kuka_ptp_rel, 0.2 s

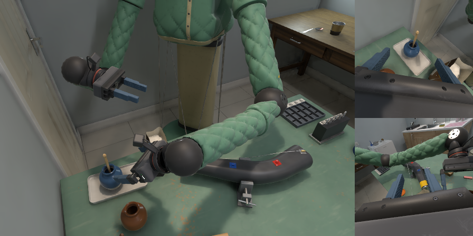R joints 32 11 -25 105 -91 76 134, 719 101 319, -11 97 -22, 99 11 0, 50. L joints 42 28 -30 82 92 -85 115, 871 145 183, -6 -82 -58, -100 7 0, 110. Torso joints 780. Camera 1201 446 719, -69 -31 -65, -40 92 -2

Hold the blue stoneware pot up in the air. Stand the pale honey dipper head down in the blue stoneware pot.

END
